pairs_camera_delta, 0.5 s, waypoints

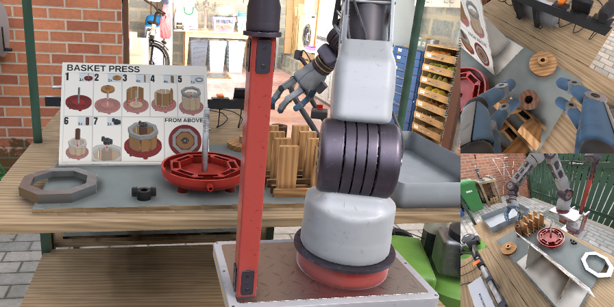R 166 -149 1385, -55 58 60, 66 -14 74, 66, tips 18 -43 147, 18 39 147, -18 39 147, -18 -39 147. Base. Camera 472, 5 -95 -31

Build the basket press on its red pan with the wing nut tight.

position x=-88 y=+25 z=+106 rotation rx=+9.5 ry=-18.1 rz=+3.6 grip=-5 thumb thumb_x=+0 thumb_y=+5 thumb_z=+0 index index_x=+0 index_y=-1 index_z=+0 middle middle_x=+0 middle_y=-1 middle_z=+0 ring ring_x=+0 ring_y=+1 ring_z=+0 | base forward=+0 left=+1 turn_left=+0.0
